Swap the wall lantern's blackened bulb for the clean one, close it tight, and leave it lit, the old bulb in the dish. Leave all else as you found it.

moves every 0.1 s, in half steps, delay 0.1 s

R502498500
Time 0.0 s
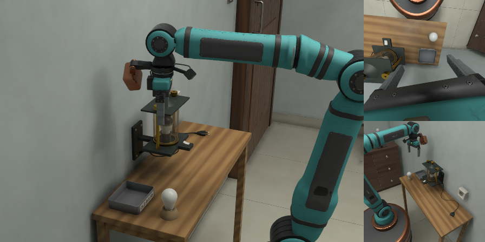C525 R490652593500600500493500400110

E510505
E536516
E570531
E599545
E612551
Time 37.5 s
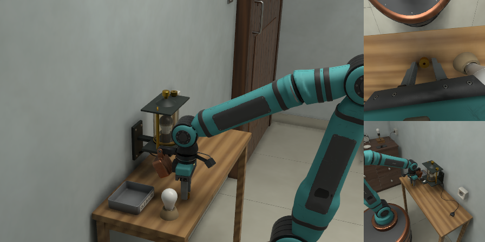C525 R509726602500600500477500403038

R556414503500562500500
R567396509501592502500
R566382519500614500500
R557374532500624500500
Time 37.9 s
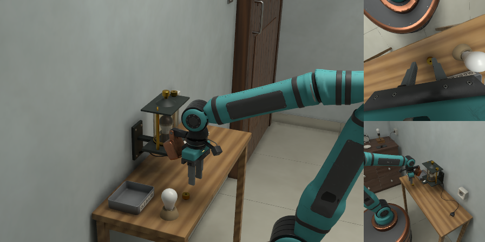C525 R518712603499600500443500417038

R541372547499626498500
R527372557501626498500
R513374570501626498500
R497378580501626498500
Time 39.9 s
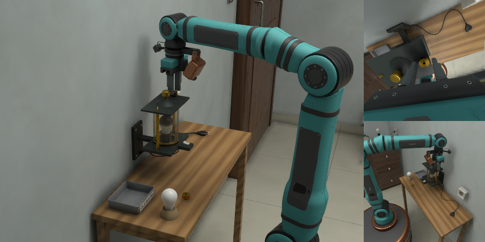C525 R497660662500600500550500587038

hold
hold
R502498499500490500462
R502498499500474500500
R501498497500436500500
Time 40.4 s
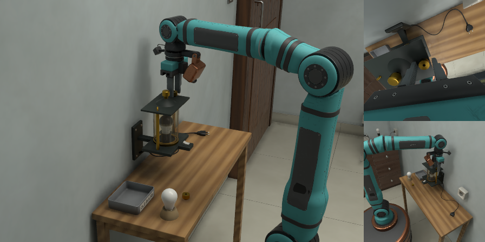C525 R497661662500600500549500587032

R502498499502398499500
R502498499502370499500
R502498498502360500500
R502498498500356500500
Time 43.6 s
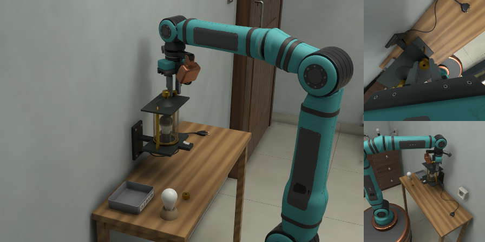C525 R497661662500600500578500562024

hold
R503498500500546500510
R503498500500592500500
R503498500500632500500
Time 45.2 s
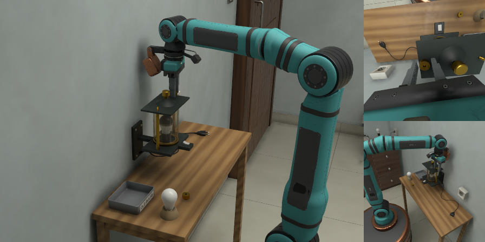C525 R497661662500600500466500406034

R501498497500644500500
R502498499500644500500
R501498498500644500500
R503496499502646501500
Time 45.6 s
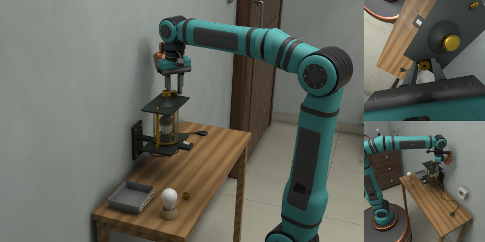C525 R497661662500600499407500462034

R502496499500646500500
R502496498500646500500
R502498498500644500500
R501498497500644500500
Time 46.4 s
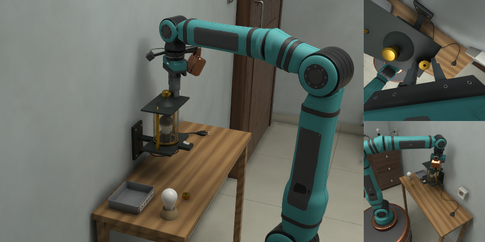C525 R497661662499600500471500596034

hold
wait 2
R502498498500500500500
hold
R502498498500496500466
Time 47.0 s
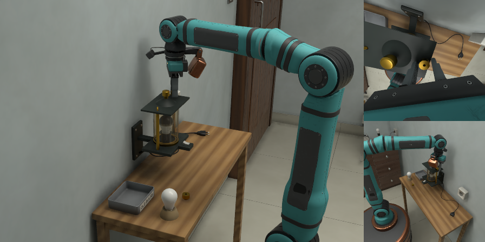C525 R497661662500600500488500599034

R500498498500488500500
R500496498500466500500
R500496498500426500500
R500496498500390500500
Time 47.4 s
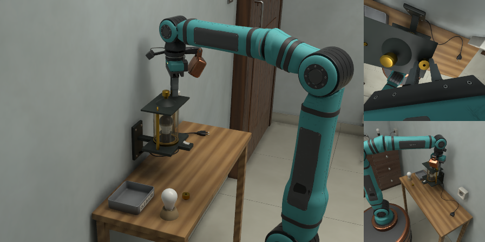C525 R498661662500600500478500598024

R501496496500366500500
R502494496500358500500
R502494497500356500500
R502492496500356500500
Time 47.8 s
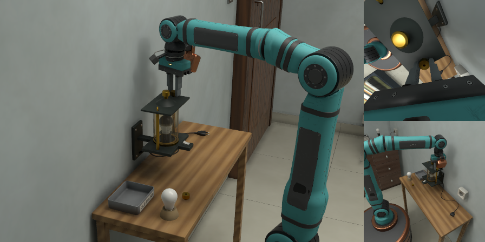C525 R497661662500600500418500557024

R503492496500356500500
R503490495500356500500
R504490496502356500500
R505488494502356500500
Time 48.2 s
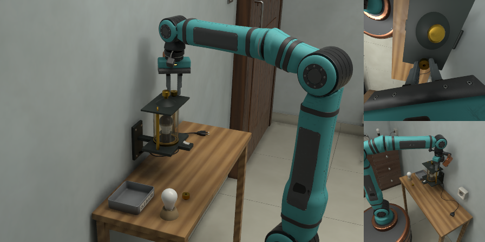C525 R497661662500600500402500479024

R504488495500356500500
R505488496500356500500
R504488496500356500500
R505488496500356500500
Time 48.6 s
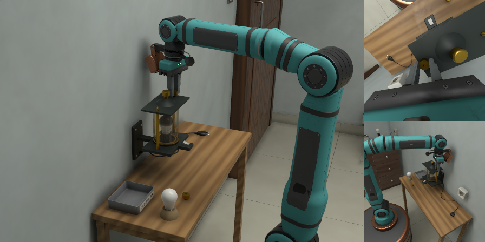C525 R497661662500600500449500414024

R505488497500356500500
R505488497500356500500
R506488498500356500500
R507488497500356500500
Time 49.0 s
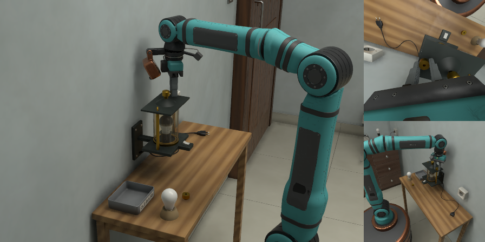C525 R497661662500600500528500404024

R505488498500356500500
R506488499501356498500
R504488499503356500500
R504488500502356499500
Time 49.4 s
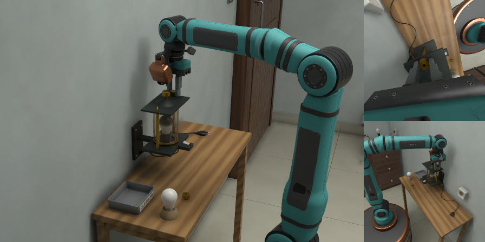C525 R497661662500600499589500455024

R504488500502356499500
R504488499502356500500
R504488500502366500500
R504488501502406501500
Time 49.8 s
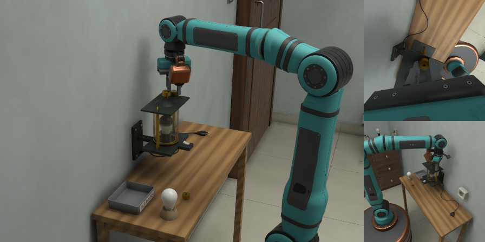C525 R497661662500600500594500535024

hold
R503488499
hold
hold
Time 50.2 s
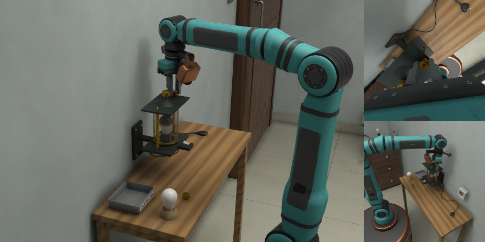C525 R497661662500600500579500562024

R503488500502546501510
R503488500502592501500
R503490500500630500500
R501498498500642500500
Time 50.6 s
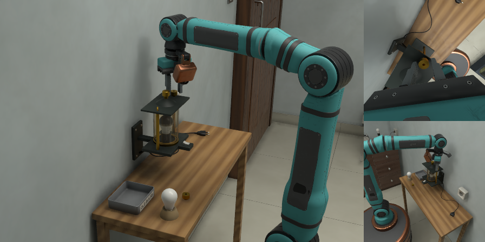C525 R498660662500600500593500536034

R501500498500644500500
R502500498500646500500
R502498498500646500500
R501500497500646500500
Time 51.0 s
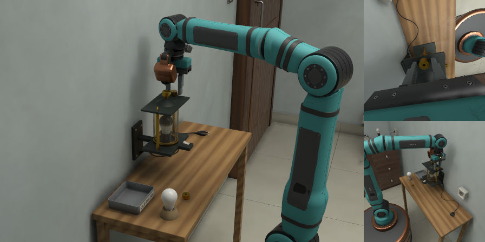C525 R497660662500600500590500455034

R502498499501644502500
R503498497501644501500
R504498498502644501500
R501498496500646500500
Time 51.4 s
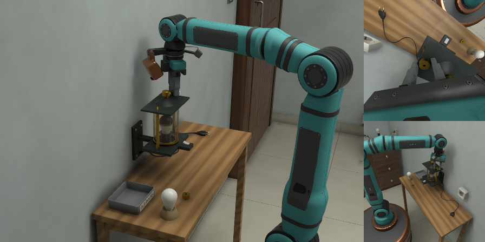C525 R497660662500600500527500404034

R500500498500646500500
R502498498500644500500
R502498500500644500500
R502498499501644502500
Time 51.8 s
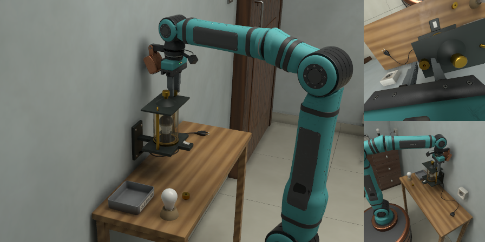C525 R497661662500600500447500415034

R502498499501646502500
R503500497500646500500
R502498496500646500500
R501500498500644500500
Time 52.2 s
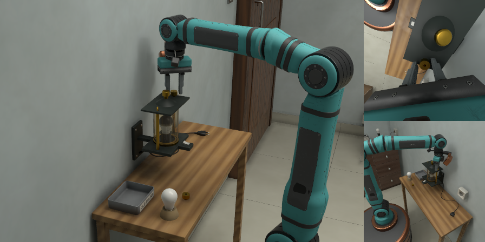C525 R497661662500600500401500483034

R500498498500644500500
R502498498500644500500
R502498499500646500500
R502498499500646500500
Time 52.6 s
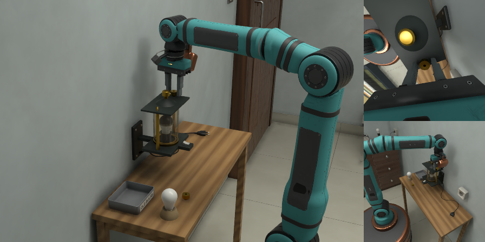C525 R497661662499600500421500561034

R501498499500642500500
R501498498500606500500
R503498499500562500500
R502498498
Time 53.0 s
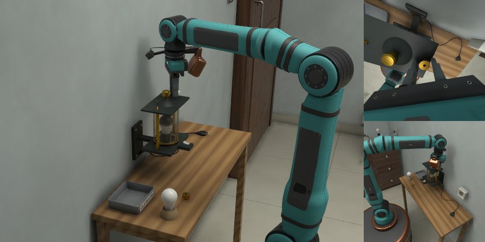C525 R497661662500600500483499599034

hold
hold
hold
R502498498500490500466
R502498498500474500500
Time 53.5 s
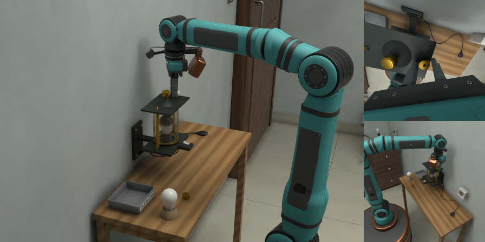C525 R497661662500600500489500599034

R502498498500436500500
R503498496500400500500
R503496497500372500500
R502496496500362500500
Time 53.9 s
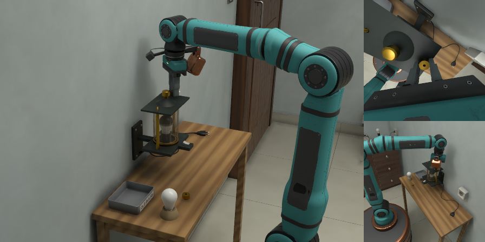C525 R497661662500600500452500588025

R502494497500358500500
R503494497500356500500
R502492496500356500500
R503492497500356500500
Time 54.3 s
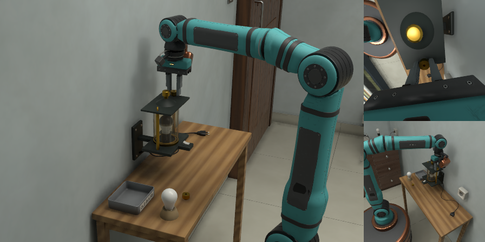C525 R497661662500600500403500526025

R503490495500358500500
R502490496502358500500
R503488497502358501500
R504488497500356500500
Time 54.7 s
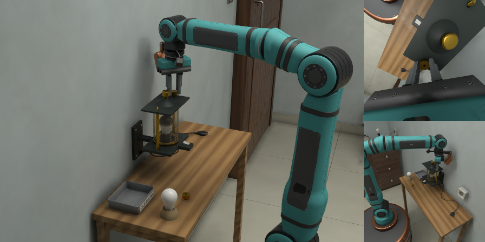C525 R497661662500600500415500447025

R504488495500356500500
R505488496500356500500
R504488495500358500500
R503488497500358500500
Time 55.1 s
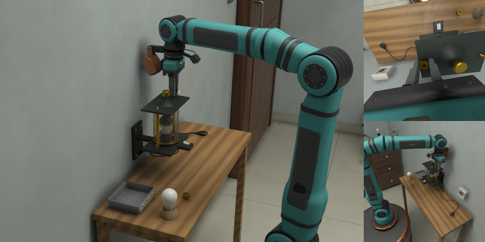C525 R497661662500600500482500402025

R504488498500358500500
R504488497500358500500
R503488497500358500500
R504488498500358500500
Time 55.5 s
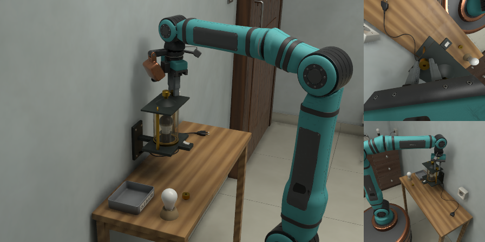C525 R497661662500600500559500420025

R504488498500356500500
R503488498501356502500
R504488498501358502500
R503488497500358500500
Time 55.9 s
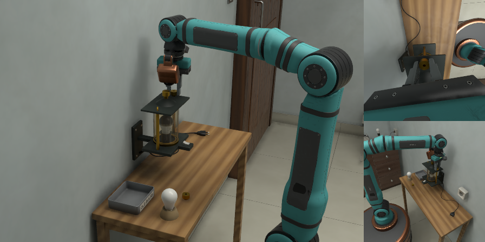C525 R497661662500600500599500489025

R502488498500360500500
R502488498500394500500
R503488499500438500500
hold
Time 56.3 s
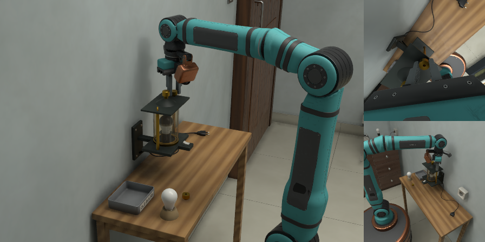C525 R497661662500600500582500558024

hold
hold
hold
R502490497500548500510
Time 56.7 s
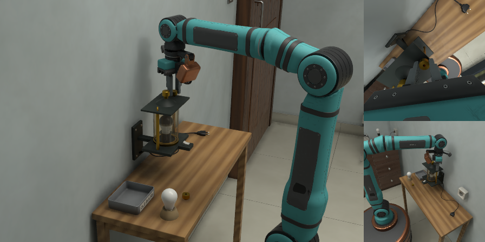C525 R497661662500600500578500562024

R502490497500594500500
R501494498500632500500
R501500498500642500500
R501502498500644500500
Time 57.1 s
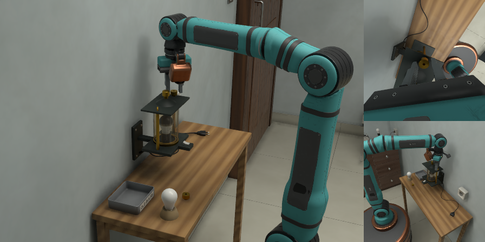C525 R497660662500600500599500516034

R502500498500644500500
R502500498500646500500
R502498499500646500500
R503498498501646502500
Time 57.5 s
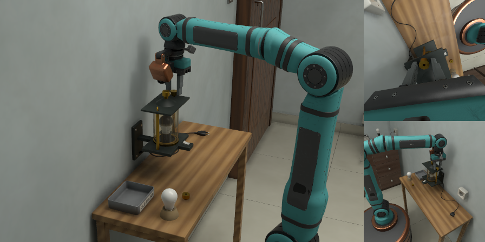C525 R497660662500600500578500438034

R503498497501644501500
R502500497502644501500
R501500498500644500500
R500500498500646500500
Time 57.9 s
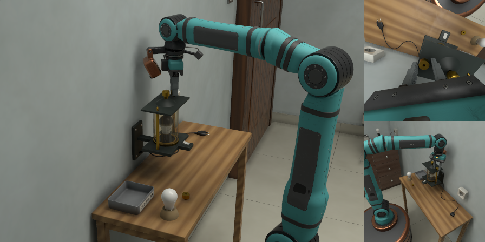C525 R497660662500600500507500400034

R502498500500646500500
R504498499500646500500
R504498498500644500500
R503498498500644500500
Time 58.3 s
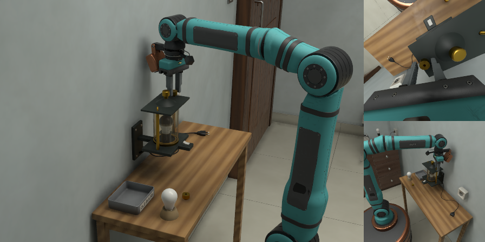C525 R497660662500600500430500429034

R501498498502644501500
R501498498502646501500
R501498498500646500500
R500498498500646500500
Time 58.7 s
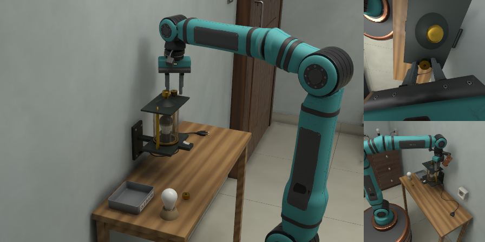C525 R497660662500600500400499504034

R502498498500644500500
R501500497500644500500
R503498498500644500500
R501500499500642500500
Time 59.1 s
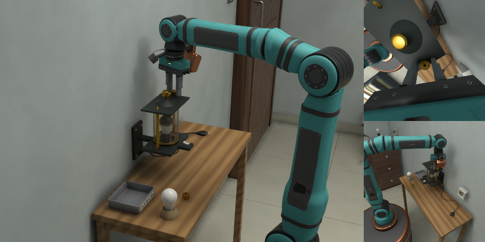C525 R497661662499600500436500577034

R501498498500608500500
R501498498500562500500
hold
hold
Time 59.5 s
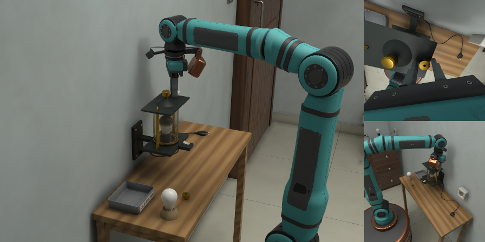C525 R497661662500600500488500599034

hold
hold
R502498498500490500466
R502498498500476500500
R502498498500438500500
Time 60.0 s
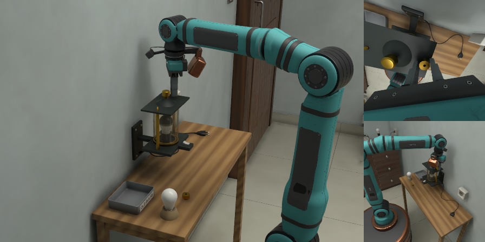C525 R497661662500600500486500599025

R502498498500400500500
R503496497500372500500
R503496497500360500500
R502494497500358500500
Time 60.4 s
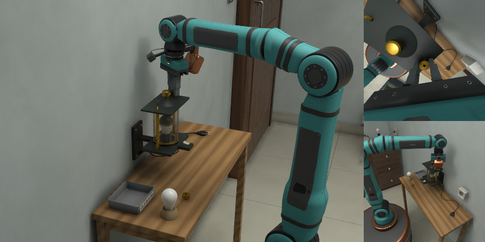C525 R497661662500600500436500577024

R503494497500356500500
R503492498500358500500
R503492497500358500500
R504490497500358500500
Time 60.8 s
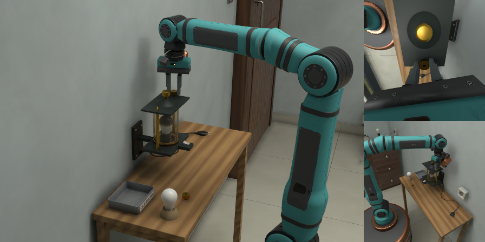C525 R497661662500600500400500505024

R502488498500356500500
R503488497500356500500
R504488497502358501500
R502488497502358501500
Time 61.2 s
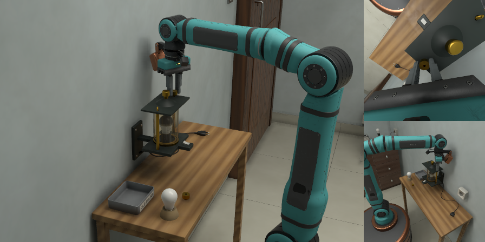C525 R497661662500600500428500430024

R503488497500358500500
R503488496500356500500
R503488497500356500500
R504488498500358500500
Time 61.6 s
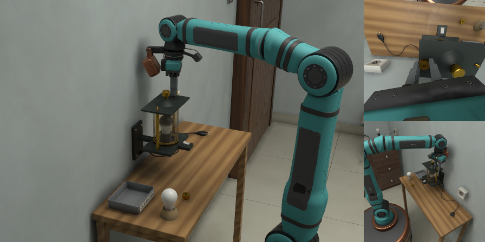C525 R497661662500600500502500400024

R502488498500358500500
R503488497500358500500
R504488498500358500500
R503488497500358500500
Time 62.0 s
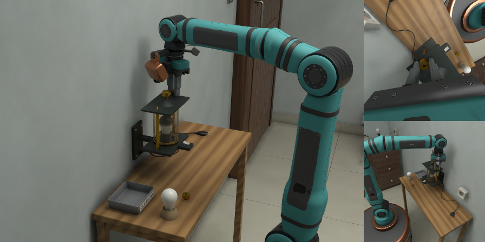C525 R497661662500600500575500433024

R503488498500358500500
R503488497500356500500
R503488497500356500500
R502488498500360500500
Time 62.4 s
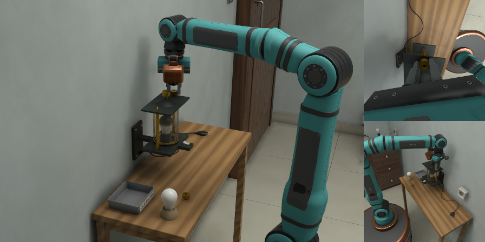C525 R497661662500600500600500509024

R502488498500394500500
R503488497500438500500
hold
hold
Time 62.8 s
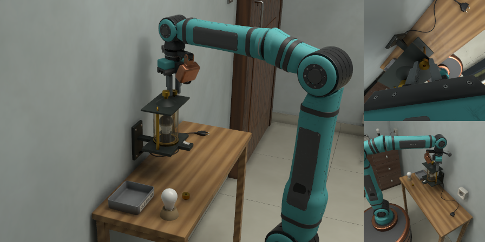C525 R497661662500600500579500561024

hold
hold
R503490497500548500510
R503490497500594500500
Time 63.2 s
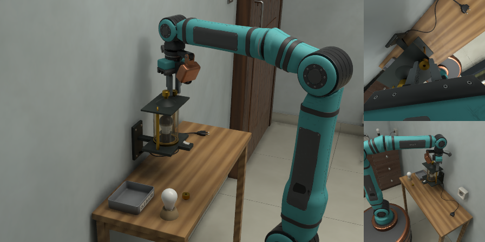C525 R497661662500600500578500562027

R501494498500632500500
R500502500500642500500
R501502498500644500500
R502500498500646502500
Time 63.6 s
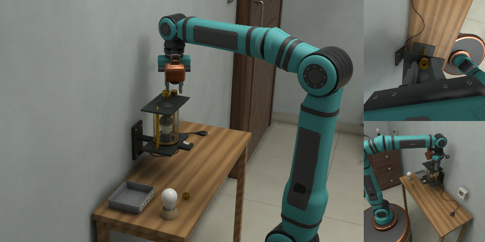C525 R497659662500600500600500496034

R502500498500646502500
R504498499501646502500
R503498498500644500500
R503498497500644500500
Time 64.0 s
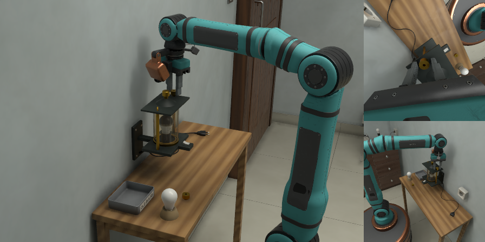C525 R497660662500600500564500423034

R501498498500644500500
R501500498500646500500
R502500498500646500500
R502500498500646500500
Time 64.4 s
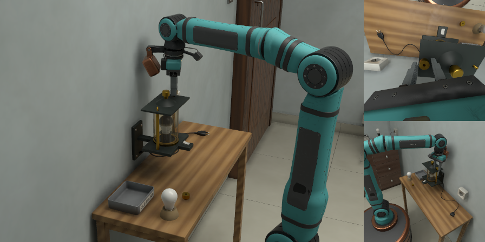C525 R497660662500600500486500401034

R501498498500644500500
R501498497501644502500
R502498499501644502500
R504498498500646500500
